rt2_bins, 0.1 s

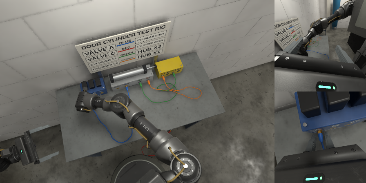R 706 -121 907, 46 -18 -87, -36 -93 0, 28. L 488 94 1282, -27 -96 -10, -91 28 -30, 110. Base. Camera 203 -160 2052, 28 -20 -94, -62 -79 -1

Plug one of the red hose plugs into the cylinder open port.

0 122 126 139 128 128 126 189 128 128 128 128 128 128 0 128 128 128
